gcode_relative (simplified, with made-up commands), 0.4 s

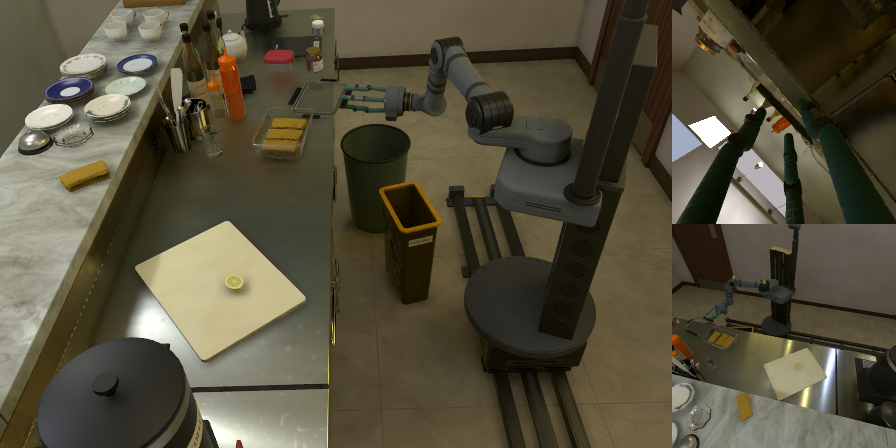R 738 -221 793, 99 17 1, 1 -1 -100, 56. Base. Camera 23 1463 1807, 32 -68 -66, -92 -38 -5

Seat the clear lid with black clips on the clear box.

G91 G1 X20.2 Y3.9 Z-0.5 A0.2 B-0.1 C0.2 S56.3
